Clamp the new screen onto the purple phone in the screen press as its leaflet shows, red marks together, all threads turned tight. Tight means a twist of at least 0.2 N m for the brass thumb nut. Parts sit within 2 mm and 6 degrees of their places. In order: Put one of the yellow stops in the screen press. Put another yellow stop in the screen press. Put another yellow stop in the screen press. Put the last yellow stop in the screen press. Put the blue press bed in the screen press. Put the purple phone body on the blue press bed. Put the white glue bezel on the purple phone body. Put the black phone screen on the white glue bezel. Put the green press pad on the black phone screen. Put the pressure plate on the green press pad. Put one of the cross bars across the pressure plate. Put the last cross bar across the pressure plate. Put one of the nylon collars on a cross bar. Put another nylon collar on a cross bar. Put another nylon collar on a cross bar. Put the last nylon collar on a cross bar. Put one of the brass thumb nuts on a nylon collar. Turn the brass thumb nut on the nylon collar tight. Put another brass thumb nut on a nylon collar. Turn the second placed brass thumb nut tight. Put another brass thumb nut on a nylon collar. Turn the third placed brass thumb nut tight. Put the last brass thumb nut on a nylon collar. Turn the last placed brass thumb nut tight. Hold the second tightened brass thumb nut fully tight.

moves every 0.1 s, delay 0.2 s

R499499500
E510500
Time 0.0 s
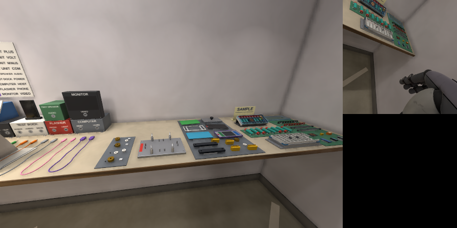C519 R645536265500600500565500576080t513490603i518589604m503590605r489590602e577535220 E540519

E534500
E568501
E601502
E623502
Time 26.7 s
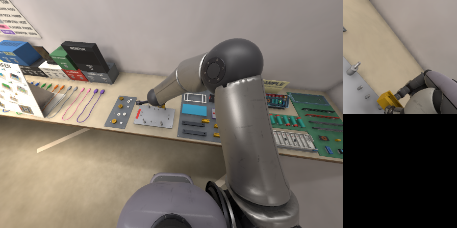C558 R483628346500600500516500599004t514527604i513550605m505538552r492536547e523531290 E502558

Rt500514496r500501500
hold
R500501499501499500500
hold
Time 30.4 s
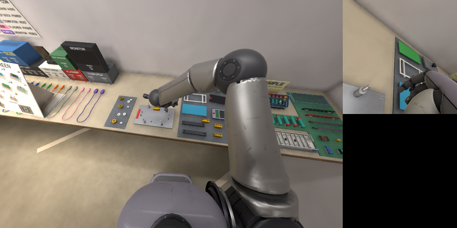C558 R500630342499600500569501573035t512506604i513572606m505537562r492534555e533536295 E502558

R546500486500534500500
R546501485500534500500
R546501485499534499500
R546501485499533499500
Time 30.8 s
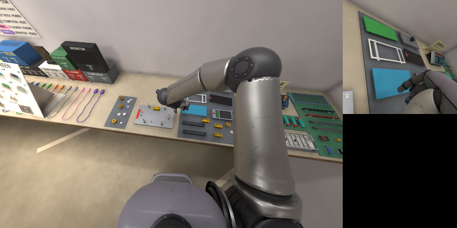C558 R515630338499600500591501542035t512506604i513572606m505537562r492534556e538535295 E502558

R547502486499532499500
R549505485500528500500
R550509485500523500500
R547512485500515500500
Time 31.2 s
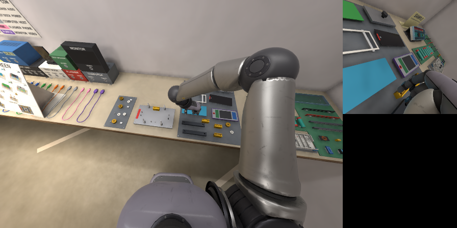C558 R529631333500600500600500507035t512506604i513572606m505537562r492534556e546536294 E502558

R540512487e520500495
R527509491500504499500
hold
hold
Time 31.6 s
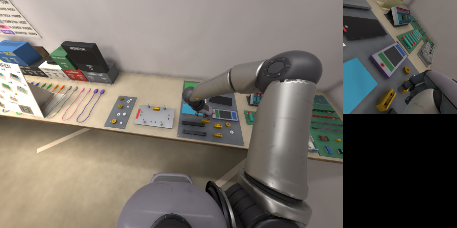C558 R544634329499600500599501486035t512506604i513572606m505537562r492534556e555536293 E502558

R501500499500500500500
hold
R499499499
R499501500
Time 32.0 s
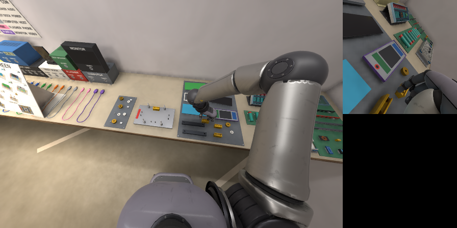C558 R548636327500600500599500485035t512506604i513572606m505537562r492534556e556536292 E502558

R499505500
R499510501
R499515500
R499517500t500506500i500496500
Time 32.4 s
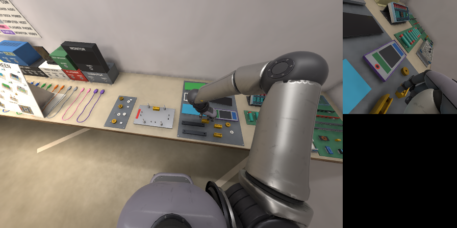C558 R548636327500600500599500485035t512506604i513572606m505537562r492534556e556536293 E502558

R499516499
R499512499500499500500i500496500
Rt500504500i500495500
Rt500504500i500495500
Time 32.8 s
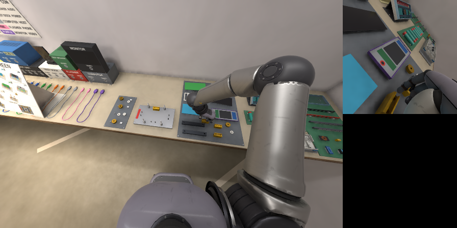C558 R548641328500600500599500485030t512510604i513569606m505537562r492534556e555540295 E502558

Rt500504500i500495500
Rt500504500i500494500
Rt500503500i500496499
Rt501508499i501491498m500500498r500500498
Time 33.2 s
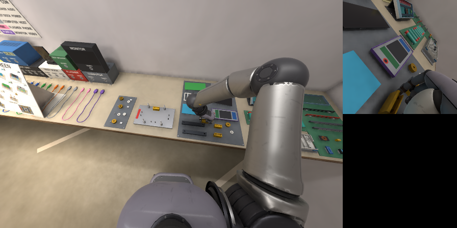C558 R548643328499600500599501486024t513514604i513564606m505537562r492534556e555541295 E502558

Rt501514498i502486497m500500497
R500497500t501515497r500500497
R499486500t501516497i502486497m500500497
R497472500500499499500r500500498
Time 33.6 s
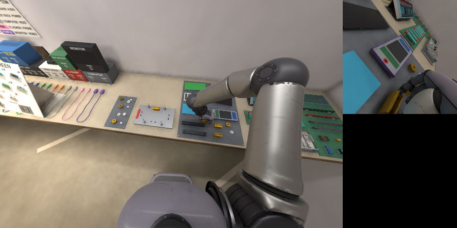C558 R548643328499600500599501486022t513514605i513562605m505537560r492534554e555541295 E502558

R488463501500494499500t501515497i501485497m500500497r500500498
R477462502500488500500
R463471503500481500500m500500497r500500498
R453482505500476500500
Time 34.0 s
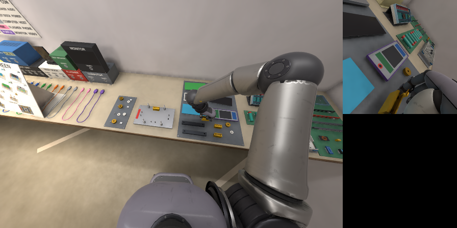C558 R547635328500600500599500489022t513515604i513562605m505537557r492534551e555537293 E502558

R448491506500474500500m500500498r500500498
R445495506500472500500
R445497506500472500500
R444497506500471500500m500501499r500501499
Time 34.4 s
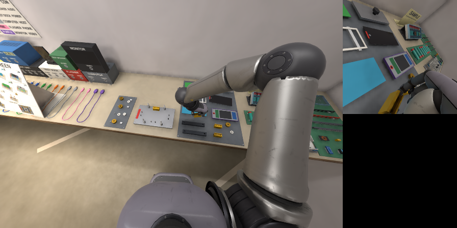C558 R533629330500600500599500514022t513515604i512563605m505537554r492534549e550532292 E502558

R444497506500472500500
R444497506500472500500
R445497507501472500500r500501499
R445497506500472500500
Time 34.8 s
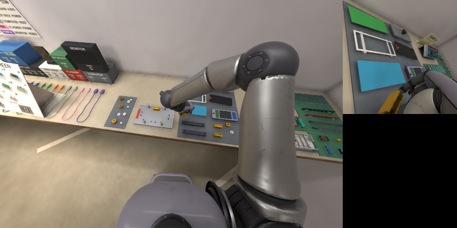C558 R515629332500600500590500544022t513515604i512563605m505538553r492535548e541532293 E502558

R445496506500471501500
R444496506500471501500
R445496506500471501500
R444497507501472500500
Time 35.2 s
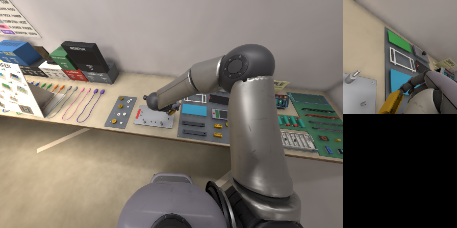C558 R498628335500600499572500570022t513515604i512563605m505538553r492536547e533534294 E502558

R443497507501473500500
R442498507500474500500
R441498507500476501500
R440500507500477501500e478523505
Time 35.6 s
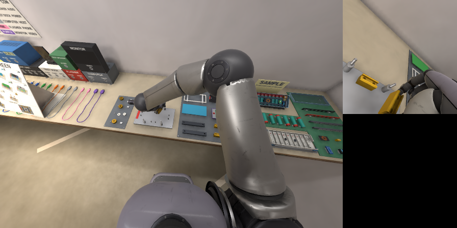C558 R480627337501600500547500588022t513515604i512563605m505538553r492536547e525536294 E502558

R442506506501479501500e481533509
R447513506500482501500e484543512
R461522504500488500500e489544511
R476527503500493500500e492541509
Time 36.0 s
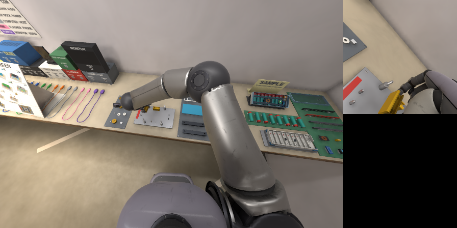C558 R462628340500600500524500597022t513515604i512563605m505538553r492536547e518542295 E502558

R489523501e497529506
hold
R499505499501499501500
hold
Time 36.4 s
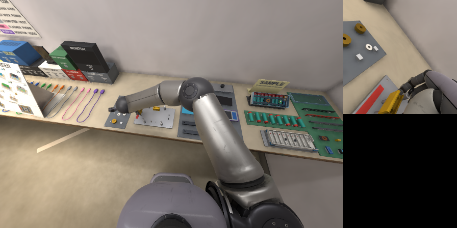C558 R454635341501600499515501599022t513515604i512563605m505538553r492536547e515555298 E502558

hold
hold
R501500500
R501502501
R501506501
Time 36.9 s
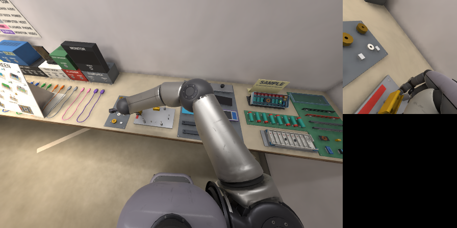C558 R453636341500600500515500599022t513515604i512563605m505538553r492536547e515557299 E502558

R500511500e501511502
R500514499e502515503
R500514499e502519504
R500511499
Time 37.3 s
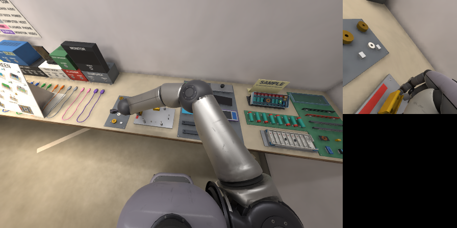C558 R453638341500600500515500599022t513515604i512563605m505538553r492536547e515558299 E502558

hold
hold
hold
hold
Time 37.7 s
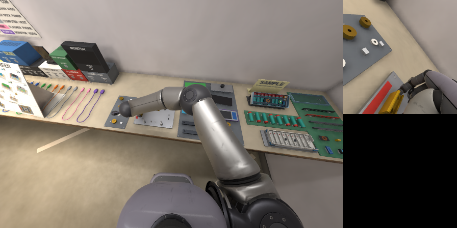C558 R454641341500600500515500599022t513515604i512563605m505538553r492536547e516563300 E502558

Rt500507499i501492499
R500500500500499500500t500499500i500499500
Rt500498500i500501500
R500500500500500500500t500498500i500503500
Rt500497500i500504500
R500497499t500501500i500501500
R501485499t500494500i500506500m500499503r500499502
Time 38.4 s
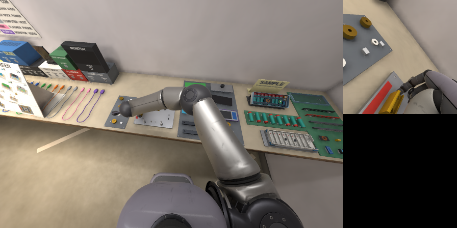C558 R454641341500600500514500599026t512513604i512565605m505538553r492536547e516563300 E502558

R504471498500502500500m500500505r500499504
R517465494500508500500m500500505r500498505
R531468489500515500500m500500505r500499505
R545479485500521500500m500499504r500499504
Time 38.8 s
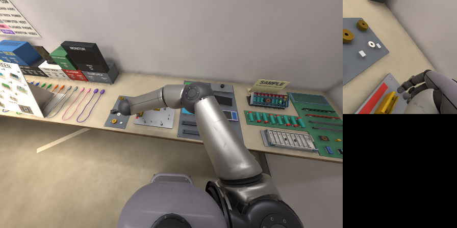C558 R454636341500600500516500599033t512508604i512571605m505537557r492535550e517561300 E502558

R553489483500525499500m500499503r500500503
R557496481500527499500m500500502
R558499481500528499500
R559501480500529499500
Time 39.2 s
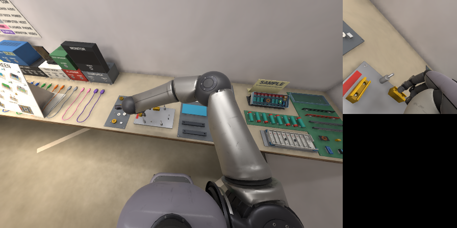C558 R468630337499600500537500593035t512507604i512572605m505536561r492534555e525553301 E502558

R560501481500529500500
R560501480499529500500
R560501480499529500500
R559501480499529499500
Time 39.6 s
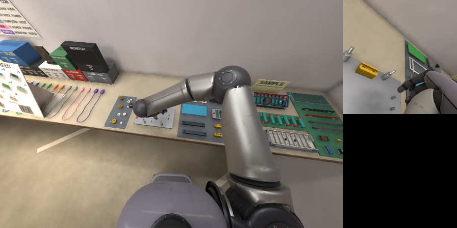C558 R486630331499600501563500577035t512506604i512572605m505537562r492534555e534549301 E502558

R559501480500528499500
R559501480500528499500
R559501481500528499500e542499492
R559500481499529499500
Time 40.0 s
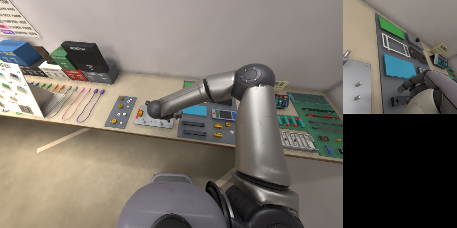C558 R505630324499600500584500554035t512506604i512572605m505537562r492534555e546547300 E502558

R559500481499529499500
R558500480499528500500
R558501480500528500500
R558501480500528500500
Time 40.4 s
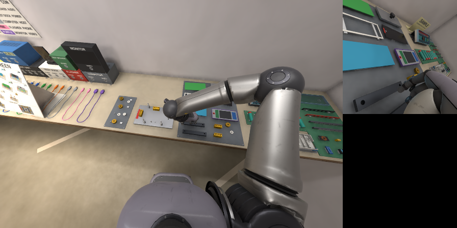C558 R524631318500600500597500525035t512506604i512572605m505537562r492534555e559547296 E502558

R558502480500527499500
R559505480500523499500
R558508480500519499500e545509468
R552511482500512499500
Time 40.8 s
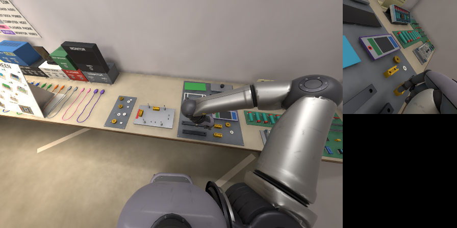C558 R542632312499600500600501495035t512506604i512572605m505537562r492534555e574547289 E502558

R543512484500507500500
R528509490
R514505494
hold
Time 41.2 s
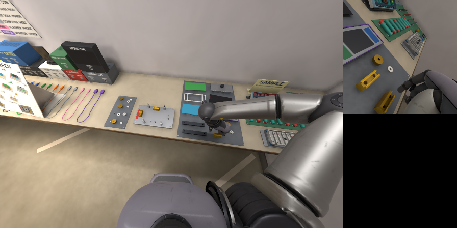C558 R559635307499600500598501482035t512506604i512572605m505537562r492534555e586549280 E502558

hold
hold
R500503500
R500507500500501499500
R500513500
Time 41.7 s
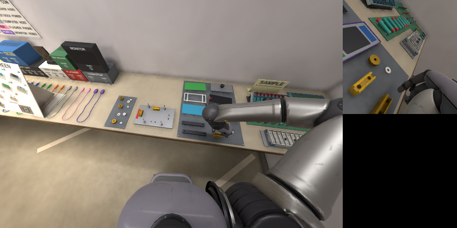C558 R561636306499600500598501481035t512506604i512572605m505537562r492534555e589550277 E502558

R499517500t500505500i500496500
R499517499
R499515500t500505500i500495500
R499509500500499500500t500504500i500495500
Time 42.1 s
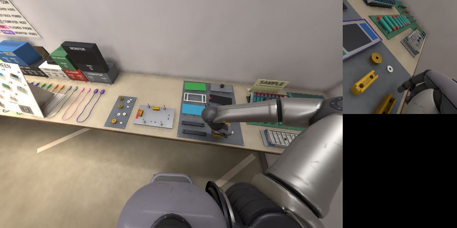C558 R562639306500600500598500480034t512507604i512571605m505537562r492534555e588551279 E502558

Rt500504500i500495500
Rt500504500i500495500
R499500499t500504500i500494500
Rt500502500i500496500
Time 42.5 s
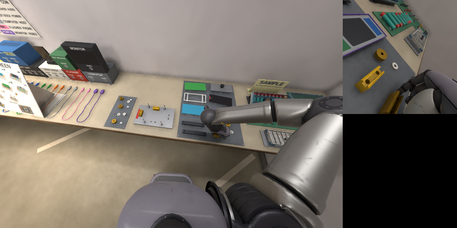C558 R561643306500600500598500481025t512513604i512565605m505537562r492534555e587553280 E502558

Rt501508499i501491498m500500498r500500498
Rt501514498i502487497m500500497
Rt501515497i502487497r500500497
R499492500t501516497i502486497m500500497
R499477500r500500498
R493465502500495500500i501485497m500500497r500500498
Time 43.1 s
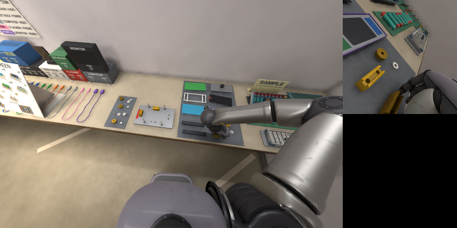C558 R561643306500600500598500481022t513514604i513562605m505537559r492534553e587553280 E502558

R484460506500488500500r500500498
R473467510500479500500
R464478515500472500500m500500498r500500498
R458488518500468500500
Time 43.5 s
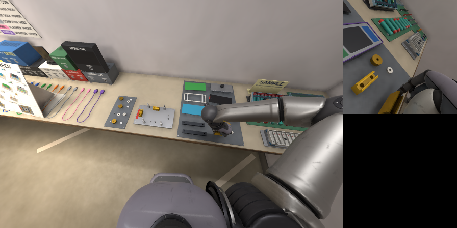C558 R560635306500600500599500485022t513515604i512562605m505537556r492534551e588549278 E502558

R455493519500465500500e474493520
R453495518500464500500m500501498r500501499e474495519
R453496518500464500500
R454496518500464500500
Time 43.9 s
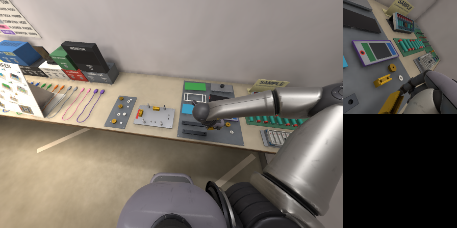C558 R548629312500600500598500518022t513515604i512562605m505537554r492534549e581544282 E502558

R454496519500464500500r500501499
R453496519500464500500
R453496519500465500500
R452496519500465500500
